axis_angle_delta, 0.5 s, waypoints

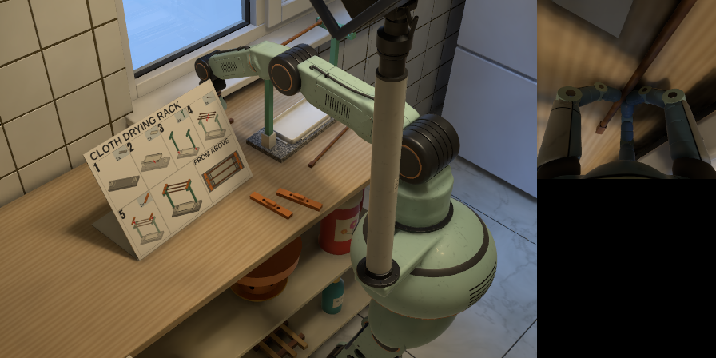R 713 -26 1, 11 0 -99, 99 -1 11, 5, tips 0 -17 132, 6 4 132, -6 4 132. Base. Camera -539 1035 1289, 51 -54 -67, -72 -69 0

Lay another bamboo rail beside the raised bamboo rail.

position: 0.4 -6.6 16.8; rotation: 0.27 0.34 0.90 1.2; gripper: 0.0; thumb: 0.0 0.5 -0.3; index: -0.5 -0.4 -0.4; middle: 0.6 -0.4 -0.4
base: 0.0 0.0 0.0
